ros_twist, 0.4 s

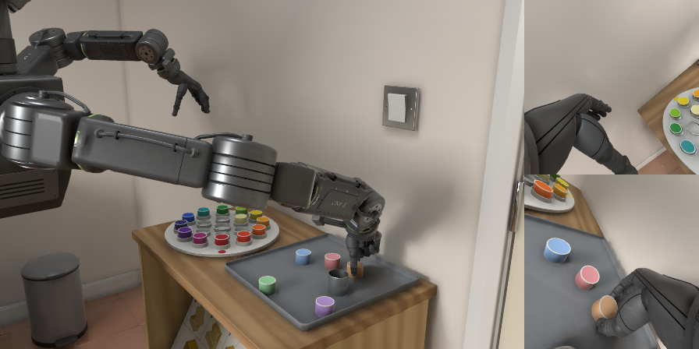R 625 -340 28, 0 0 -100, 82 58 0, 19, tips 12 17 104, 12 61 105, 5 36 62, -8 34 55, -18 33 50. L 535 215 304, 0 0 -100, -100 0 0, 81, tips 13 10 103, 18 -89 104, 3 -90 105, -11 -90 102, -24 -88 86. Base. Camera -52 -960 481, 55 79 -27, 82 -58 -1

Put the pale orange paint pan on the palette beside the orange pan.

right_twist: {linear: {x: -0.001, y: 0.003, z: 0.015}, angular: {x: 0.00, y: 0.00, z: 0.00}}
right_gripper: {position: 0.003}
right_thumb: {thumb_x: 0.005, thumb_y: 0.023, thumb_z: -0.005}
right_index: {index_x: 0.004, index_y: -0.023, index_z: -0.006}
right_middle: {middle_x: 0.000, middle_y: -0.002, middle_z: -0.006}
right_ring: {ring_x: 0.000, ring_y: 0.000, ring_z: -0.004}
right_little: {little_x: 0.002, little_y: 0.000, little_z: -0.005}
left_twist: {linear: {x: 0.000, y: 0.000, z: 0.000}, angular: {x: 0.00, y: 0.00, z: 0.00}}
left_gripper: {position: 0.081}
left_thumb: {thumb_x: 0.000, thumb_y: 0.000, thumb_z: 0.000}
left_index: {index_x: 0.000, index_y: 0.000, index_z: 0.000}
left_middle: {middle_x: 0.000, middle_y: 0.000, middle_z: 0.000}
left_ring: {ring_x: 0.000, ring_y: 0.000, ring_z: 0.000}
left_little: {little_x: 0.000, little_y: 0.000, little_z: 0.000}
cmd_vel: {linear: {x: 0.000, y: 0.000}, angular: {z: 0.000}}
